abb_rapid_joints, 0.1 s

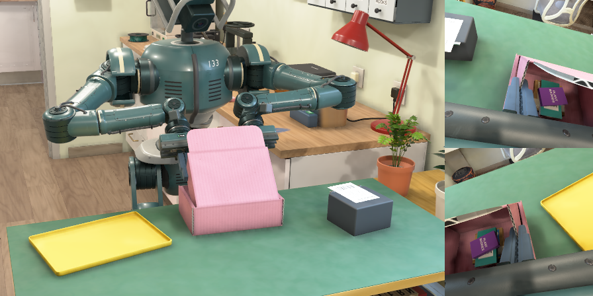R joints 75 37 -83 127 -156 92 86, 501 -102 117, 82 0 -57, -2 -100 -2, 2. L joints 87 37 -94 127 -150 89 95, 499 104 121, 82 2 -58, 4 -100 2, 2. Torso joints 359. Base. Camera 1960 -426 697, -91 26 -32, 27 96 2
T_ROB_R: MoveAbsJ [75.1,37.1,-82.5,126.6,-155.5,91.7,85.9], vmax, fine, tool0;
T_ROB_R: g_MoveTo 1.9;
T_ROB_L: MoveAbsJ [87.2,36.8,-94.1,126.6,-149.8,89.3,94.6], vmax, fine, tool0;
T_ROB_L: g_MoveTo 1.8;
Set_torso [358.9];
Set_base [0.0,0.0,0.0];

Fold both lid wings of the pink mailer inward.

T_ROB_R: MoveAbsJ [75.2,36.8,-82.9,126.3,-155.8,91.3,85.3], vmax, fine, tool0;
T_ROB_R: g_MoveTo 0.0;
T_ROB_L: MoveAbsJ [87.1,36.6,-94.9,126.7,-151.1,88.7,94.1], vmax, fine, tool0;
T_ROB_L: g_MoveTo 0.0;
Set_torso [361.1];
